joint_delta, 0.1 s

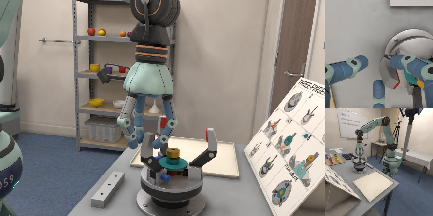R joints 12 18 96 -3 58 -70, 460 -121 175, -5 -8 -100, 50 86 -9, 34, tips 0 -25 146, 22 13 147, -22 13 146. Torso joints 230. Base. Camera 595 -646 372, -18 95 -24, 98 20 4

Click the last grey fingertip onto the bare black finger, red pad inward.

R497482475500544502499i500500500m500500500
